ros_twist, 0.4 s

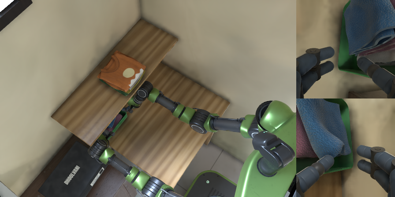R 819 -55 901, 74 53 -41, 49 0 87, 32, tips 0 -25 145, 12 24 147, -12 24 146. L 819 108 902, 74 -53 -41, -49 0 -87, 32, tips 0 25 145, 12 -24 146, -12 -24 147. Base. Camera 190 402 2493, 28 -34 -90, -82 -58 -4

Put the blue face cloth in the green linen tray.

right_twist: {linear: {x: -0.008, y: -0.001, z: 0.000}, angular: {x: 0.00, y: 0.00, z: 0.00}}
right_gripper: {position: 0.032}
right_thumb: {thumb_x: 0.000, thumb_y: 0.000, thumb_z: 0.000}
right_index: {index_x: 0.000, index_y: 0.000, index_z: 0.000}
right_middle: {middle_x: 0.000, middle_y: 0.000, middle_z: 0.000}
left_twist: {linear: {x: 0.000, y: 0.000, z: 0.000}, angular: {x: 0.00, y: 0.00, z: 0.00}}
left_gripper: {position: 0.032}
left_thumb: {thumb_x: 0.000, thumb_y: 0.000, thumb_z: 0.000}
left_index: {index_x: 0.000, index_y: 0.000, index_z: 0.000}
left_middle: {middle_x: 0.000, middle_y: 0.000, middle_z: 0.000}
cmd_vel: {linear: {x: 0.000, y: 0.000}, angular: {z: 0.000}}
